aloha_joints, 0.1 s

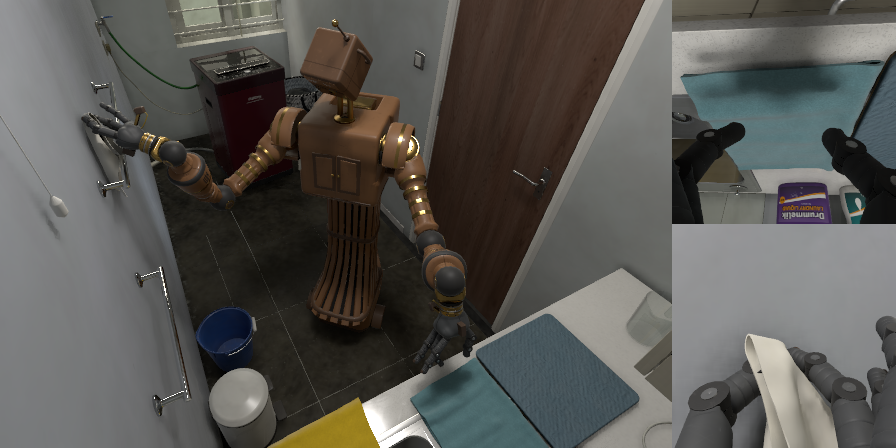R joints 58 25 98 -64 -63 133, 586 -585 1493, 23 -87 45, -91 -35 -22, 0, tips 0 -8 145, 23 78 145, 0 8 149, -23 78 145. L joints 52 27 71 9 -103 -67, 707 521 1020, 32 25 -91, -61 79 0, 62, tips 0 41 145, 23 -101 131, 0 -39 147, -23 -103 129. Torso joints 726. Camera 1315 393 1998, -70 -24 -67, -32 95 -1
[0.902, 0.473, 1.245, 0.155, -1.795, -1.166, 0.49, 0.000, 0.041, 0.145, 0.023, -0.101, 0.131, 0.000, -0.039, 0.147, -0.023, -0.103, 0.129, 1.008, 0.441, 1.707, -1.117, -1.105, 2.319, 0.00, 0.000, -0.008, 0.145, 0.023, 0.078, 0.145, 0.000, 0.008, 0.149, -0.023, 0.078, 0.145, 0.726]

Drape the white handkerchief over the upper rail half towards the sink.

[0.903, 0.473, 1.242, 0.156, -1.793, -1.166, 0.49, 0.000, 0.041, 0.145, 0.023, -0.104, 0.128, 0.000, -0.040, 0.147, -0.023, -0.103, 0.128, 0.924, 0.435, 1.783, -1.151, -1.143, 2.345, 0.00, 0.000, 0.015, 0.132, 0.023, 0.078, 0.145, 0.000, -0.030, 0.123, -0.023, 0.078, 0.145, 0.726]
